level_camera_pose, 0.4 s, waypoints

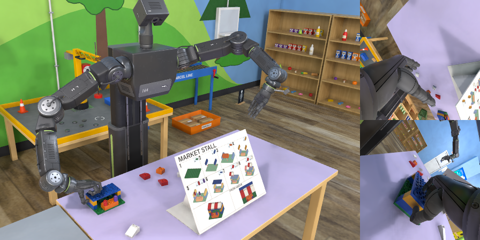R -322 826 1174, 43 90 5, 69 -36 63, 28, tips 13 12 91, 13 68 90, 5 37 62, -8 34 56, -18 33 50. L 378 565 1524, -57 60 -56, -1 -69 -72, 81, tips 13 10 103, 18 -89 104, 3 -90 105, -11 -90 102, -24 -88 86. Base. Camera 865, 1 37 93, 100 -3 0
R420706543543590505569464563028t500500500i500500500m500500500r500500500l500500500 L594641631443560444499431428081t500500500i500500500m500500500r500500500l500500500 B500500500

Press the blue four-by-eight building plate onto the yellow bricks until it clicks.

R420706544542591504569466563035t500495502i499505509 L594641631443560444499431427081
